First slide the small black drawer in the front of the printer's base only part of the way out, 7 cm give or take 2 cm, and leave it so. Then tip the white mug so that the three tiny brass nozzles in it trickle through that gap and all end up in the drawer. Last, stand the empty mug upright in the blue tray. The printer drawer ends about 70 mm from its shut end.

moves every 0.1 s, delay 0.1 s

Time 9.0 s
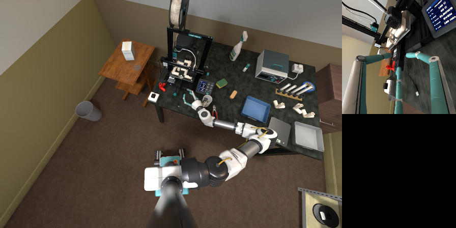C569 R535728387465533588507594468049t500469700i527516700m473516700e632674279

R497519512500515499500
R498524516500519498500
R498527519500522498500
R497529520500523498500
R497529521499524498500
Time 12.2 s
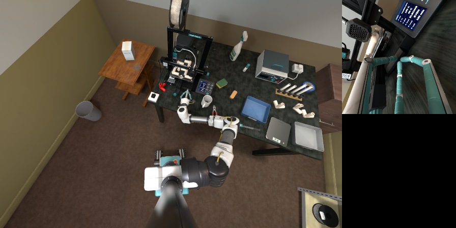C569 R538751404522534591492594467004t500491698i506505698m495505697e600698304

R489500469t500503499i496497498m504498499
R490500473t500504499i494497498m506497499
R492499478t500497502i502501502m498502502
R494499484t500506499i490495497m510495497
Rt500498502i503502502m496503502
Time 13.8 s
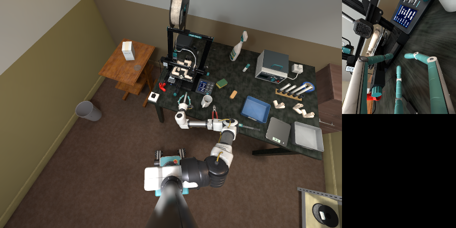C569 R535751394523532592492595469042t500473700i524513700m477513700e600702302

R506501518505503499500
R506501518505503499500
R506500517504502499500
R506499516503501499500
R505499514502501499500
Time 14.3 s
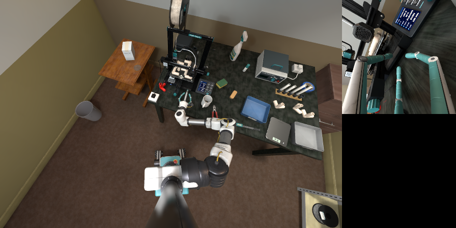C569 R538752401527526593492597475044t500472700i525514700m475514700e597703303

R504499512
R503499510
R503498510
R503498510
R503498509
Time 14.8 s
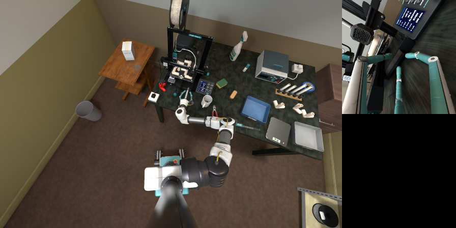C569 R540752407528524593493597477044t500472700i525514700m475514700e596703305

R502498507
R501498505
hold
Ri500499501
Rt500505500i497498501m504498500
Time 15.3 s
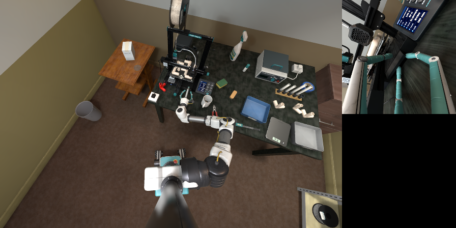C569 R540752409528525593493597476044t500472700i525515699m475514700e596702305

Rm505498500
Rt500505500m505498500
Rt500505500i497498501m504497500
Rt500505500m504497500
Rt500505500m504497500
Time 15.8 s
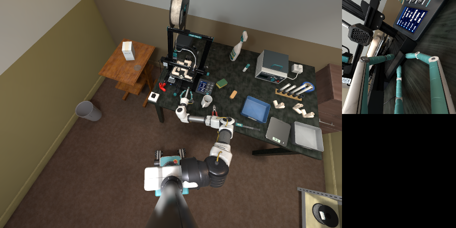C569 R541752410529525592493597476036t500478700i524515699m481511700e596703306

Rt500505500i501500501m504498500
Rt500501500m504498500
Rm504497500
Ri501500501m504497500
Rm505497500
Rm505497500
Rm505496500
Rm505496499
Rt500512496i487493497m513491494
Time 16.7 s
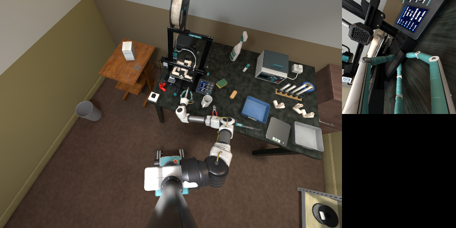C569 R540752410528525593493597476030t500481700i527515699m488508700e596702306

Rt500526490i470483489m530482485
Rt500537483i456474480m541475474
Rt500530487i473483487m533476480
Rt500522492i485487493m522480487
Rt500517494i488489494m519481488
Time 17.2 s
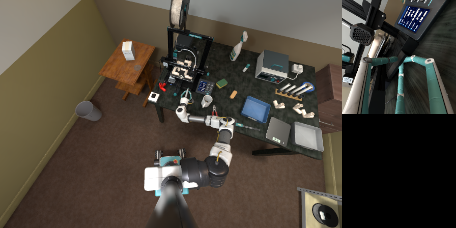C569 R540751410528523593493597478008t500490695i508509695m500509696e596702306

Rt500518494i487488494m520480488
Rt500520493i485487492m521479486
Rt500521493i484487492m523479486
Rt500522492i482486491m524478485
Ri481485490m525477484
R502500498t500524491i480484489m526477483
R501500494t500525490i479484489m527476482
R499500490t500526490i478483488m528476481
R498500485t500527489i477483487m529475480e503498499
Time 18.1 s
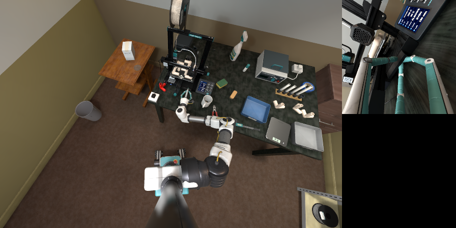C569 R540751409528523593493597478007t500489696i508508695m499508696e596703305

R496499480t500528488i476482486m531475479
R494499475t500530487i475482485m532475478
R492499470
R491499466
R490499464
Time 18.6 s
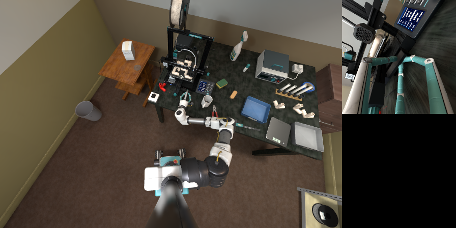C569 R538751403528523593493597478007t500489696i508508695m500507696e596703304

R490499465
R492499469
R494499474
R497499481
hold
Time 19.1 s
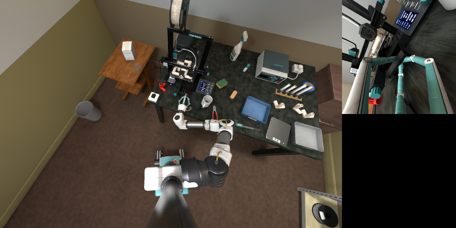C569 R534751393528523593493597478007t500489696i508508695m500508696e596706302

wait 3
Rt500528488i476483486m530476479
Rt500515495i488489494m515486490
Rt500496501i505499502m492499500
R501499493t500487503i513504505m480506503
Rt500485504i515505505m478506503
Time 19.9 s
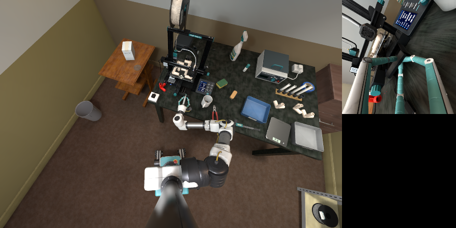C569 R534752392528523593493597478010t500487697i509508696m495508697e596706301

Rt500486503i514505504m480505503
Rt500496501i505502501m493501501
Rt500501499i500500499m501499499
Rt500503499i497499499m504499499
hold
hold
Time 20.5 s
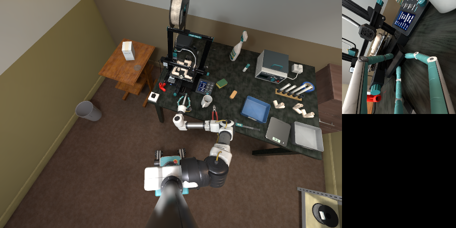C569 R534752391528524593493597477039t500474699i522513700m477513699e596706302

R497498494498499500500t500495500i505503500m496503500
R495496487495497501500t500489500i510505500m491505500
R495490481490496503500t500485500i514508500m487508500
R496482477486496504500t500484500i515508500m485509500
R502466479482497505500t500483500i515509500m485509500e527472499
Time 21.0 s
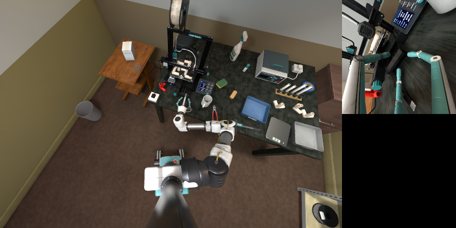C569 R533751388525531592492595470064t500461699i533519700m467519699e598705301

R509453483480499505500t500483500i515509500m485509500
R518447488478501505500
R524451490477504504500
R529459493477506503500m498501500
R533467495478508503500
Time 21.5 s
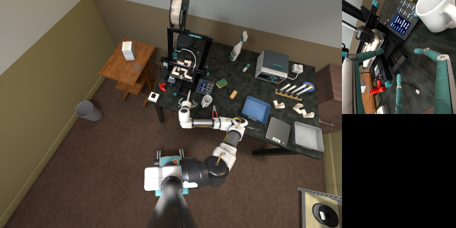C569 R539735381522558578485582444103t500442699i550529700m450529699e609692301

R536474497478510502500
R538478497479511502500
R540480498479511501500
R541481499479511501500
R541481499478511502500
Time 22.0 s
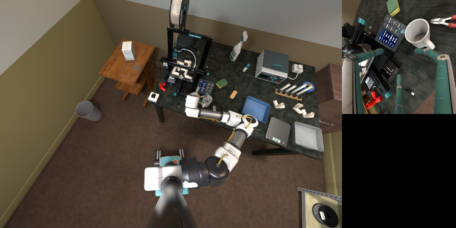C569 R555727379529579554474561425103t500442699i550529700m450529699e615680301

R540482499478511502500
R541483499478511502500e505474502
R540484499479511501500e505469503
R537489500481510501500e503469504
R532495499483509501500e502473503
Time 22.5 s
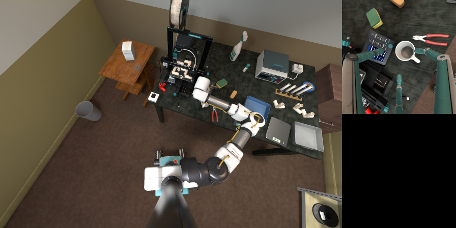C569 R574721376533592520459533415103t500442699i550529700m450529699e617667302

R521505499489506501500e501484502
R511511499
R503511499
hold
hold
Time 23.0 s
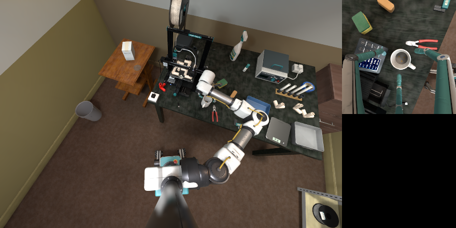C569 R579724376533594509454524415103t500442699i550529700m450529699e618663302

hold
R499499499500500500500
hold
R499501499
R499505499
R499513498
R499520498
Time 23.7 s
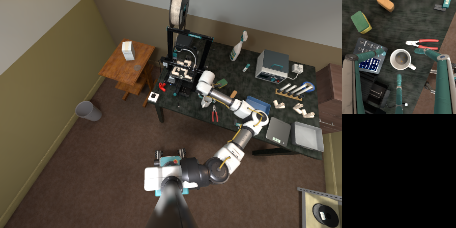C569 R579725376533594509454524415103t500442699i550529700m450529699e618664302

R499527498
R499531498
R499531498
R499528498
R499522498
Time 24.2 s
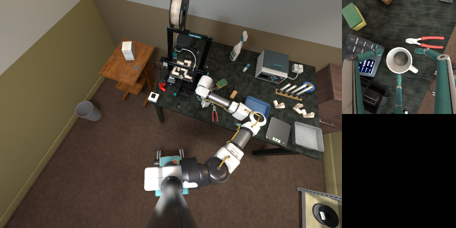C569 R579737375533594509454524415103t500442699i550529700m450529699e617668301

R499517498
R499511499
hold
hold
hold
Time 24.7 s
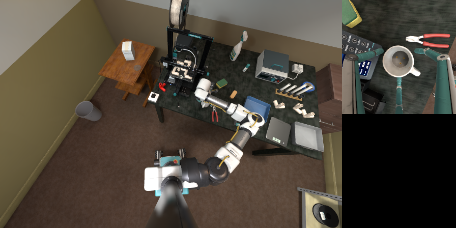C569 R579743375533594509454524415103t500442699i550529700m450529699e617671301

R499499498t500505500i496498500m504497500
hold
Rt500505500i496498500m504497500
Rt500505500i496498500m505498500
Rt500505500i496498500m505498500
Rt500505500i496497500m504498500
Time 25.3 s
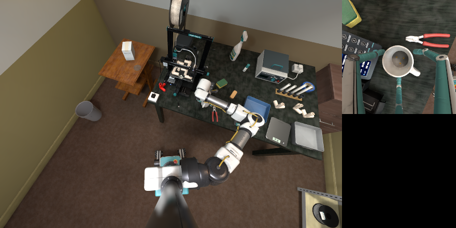C569 R579743375533594509454524415092t500448699i546527700m455526699e617671301

Rt500505500i496497500m504497500
Rt500505500i496497500m504497500
Rt500505500i496498500m504497500
Rt500501500i496498500m500499500
Rt500499500i495498500m499500500
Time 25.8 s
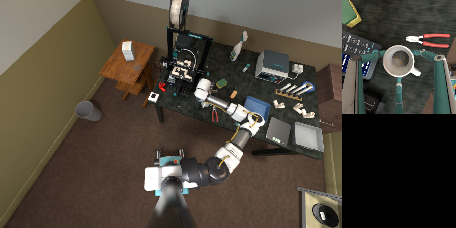C569 R579743375533594509454524415078t500455700i539523700m460523700e617671301

Rt500508499i491495499m510494499
Rt500524496i474485494m529484494
Rt500537491i459475486m546475486
Rt500539489i453472483m549472483
Ri453472482
Rt500536490i452471482
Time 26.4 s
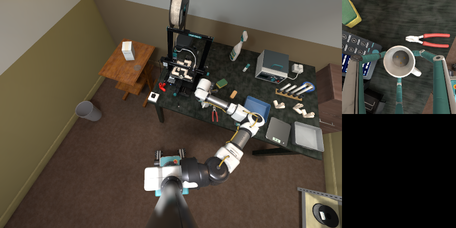C569 R579743375533594509454524415072t500460698i537522700m463522699e617671301

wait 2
R499495499
R499490499
R499482500
R499476500
R499472499
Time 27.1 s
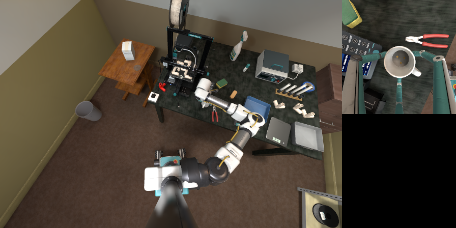C569 R579741375533594509454524415072t500460698i537523700m462523699e617671301

R499472499
R499476499
R499482499
R499488499
hold
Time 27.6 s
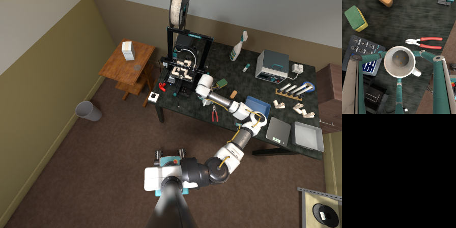C569 R579732375533594509454524415072t500460698i537523700m462522699e618667301

hold
Rt500535491i453469482m549472482
hold
hold
R496496501500502502500
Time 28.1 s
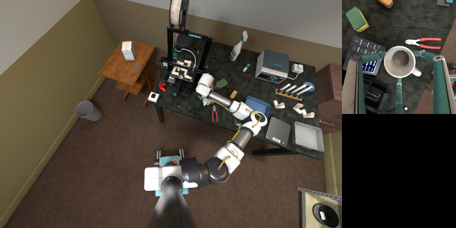C569 R579731375533594509454524415072t500460698i537523700m463523699e618667301

R492493503500504505500
R487488506500508509500
R483484509500511512500
R480481511500513515500
R477479513499515517500e494493507
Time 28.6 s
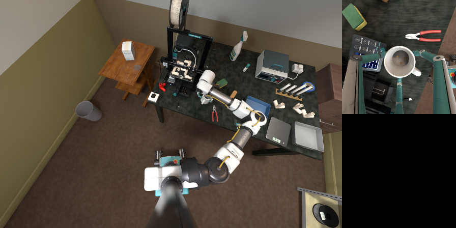C569 R575728377524597506444519419072t500460698i537523700m463523699e617666302

R476478514499516518500e494492507
R475477514500516518500
R474478514500516518500
R474479514500516518500
R472481517501515519500
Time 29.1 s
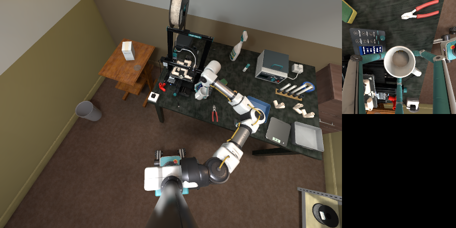C569 R563720383500600503425502434072t500460698i538522700m463523699e614664305

R469485519501515520500
R464490523503514520500
R459495527504513521500i453471482m548472482
R454501531505512521500
R451505535507511521500
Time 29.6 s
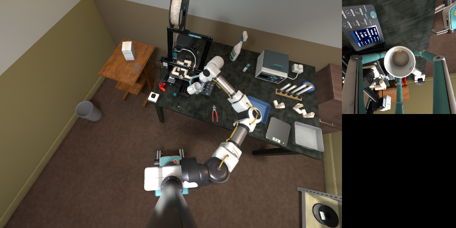C569 R546716395470595509415478451072t500460698i538522700m463523699e610667309

R448509537507511520500
R447511538508510520500e482522509
R449511536509510520500e484523507
R454512532509509521500
R467512524510508521500
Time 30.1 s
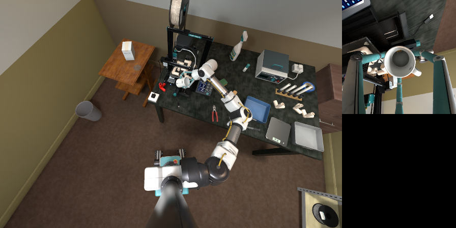C569 R525720409449583523417461460072t500460698i538522700m463523699e604674312

R480513515511506522500
R493512505512504522500
R502512499512503522500
R506511495512502522500
R508511495512502521500
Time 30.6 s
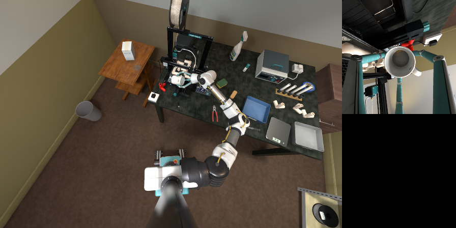C569 R518724416429560538429443458072t500460698i538522700m463523699e607686305

R508509495511502519500
R507508495510503517500
R505506495508503514500
R505505495508502512500
R504503496507502511500t500534492i452472482
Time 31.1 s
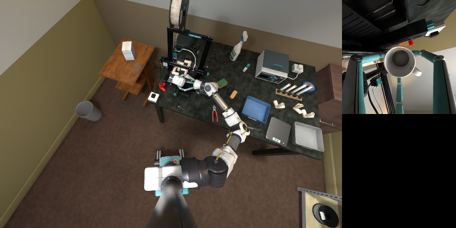C569 R520726415419535547443434451072t500460698i538522700m463523699e611697294

R503503496507502511500
R502502496506502510500
R502502496506502510500e493520490
R503501497506502510500e491519490
R504502497506502510500
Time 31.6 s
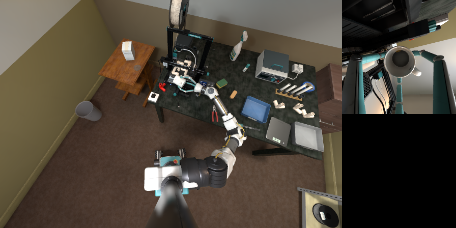C569 R522727414416518552452431446072t500460698i538522700m463523699e609706289

R503501496506502509500
R503502496506502509500
R503501496506502509500
R502501496505502508500
R502500497504502506500
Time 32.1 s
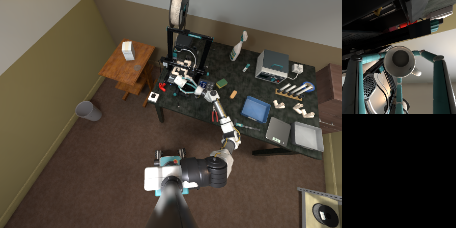C569 R523728413417503555460429442072t500460698i538522700m463523699e605715284

R501499497503501504500
hold
hold
R500499499501500501500
hold
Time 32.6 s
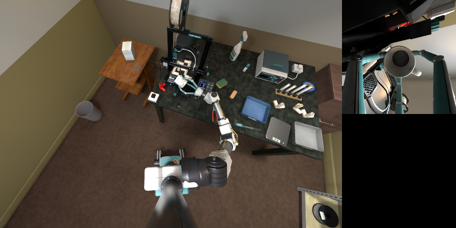C569 R524728413417497556462430440072t500460698i538522700m463523699e602719282

hold
hold
R497496499498500497500i451473481
R496495500496499494500
R494493502494498490500
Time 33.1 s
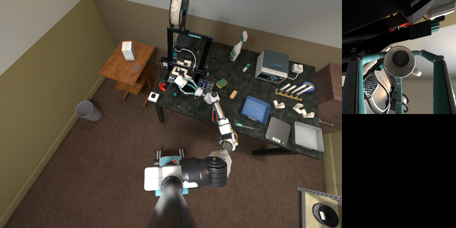C569 R524728413417498556462430440072t500460698i537523700m463523699e602719282

R493493502492497487500
R493491502490496484500
R495490499488496481500
R503486490487498480500
R511482479487499479500e535445504
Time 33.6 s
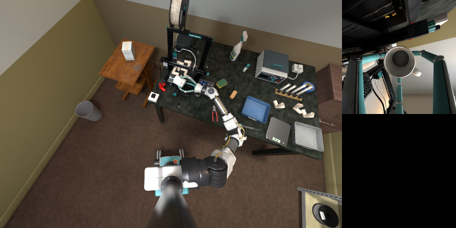C569 R521727413416522550450431447072t500460698i537523699m463522699e610706288

R520479468487501479500
R525478462487501479500
R527478459487502479500
R529478459487501479500
R534479462487500479500i453471481
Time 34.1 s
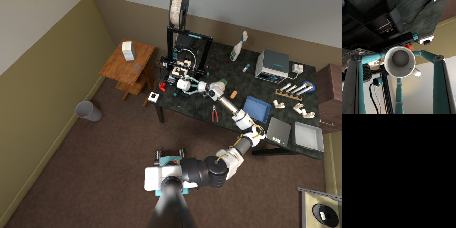C569 R531721400429554544430441460072t500460698i537523700m463522699e624685286

R541481466487499479500
R551486472488497480500
R559490478490495482500
R565494484491493483500
R567496487491492484500
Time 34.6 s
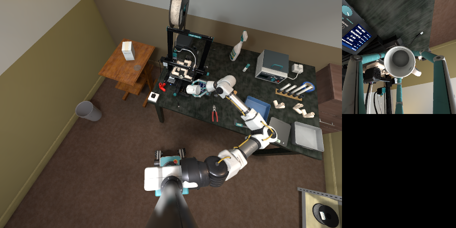C569 R555718387448580530416459466072t500460698i538522699m463523699e631671282

R567496489492491485500e502485501
R567496489492491485500
R567496488493492485500
R567496488493492484500
R566496488494492484500
